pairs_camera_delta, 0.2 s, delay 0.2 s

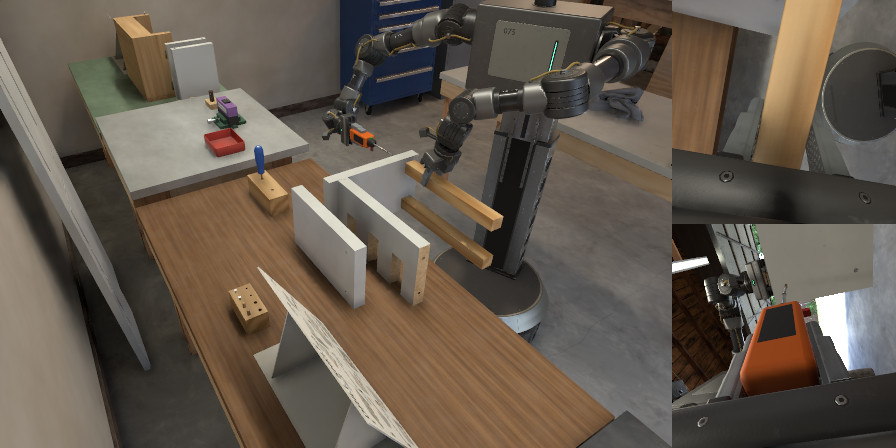R 97 -316 1754, 51 45 -73, 4 84 54, 42. L 292 -137 1488, -18 60 78, 85 -30 42, 38. Base. Camera 937, -1 -81 -59

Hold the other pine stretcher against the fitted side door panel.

R: position x=+4 y=+4 z=-5 rotation rx=-0.5 ry=-0.5 rz=-0.2 grip=-10 | L: position x=-2 y=-3 z=+3 rotation rx=-0.5 ry=+0.0 rz=+0.1 grip=-38 | base forward=+0 left=+0 turn_left=+0.0
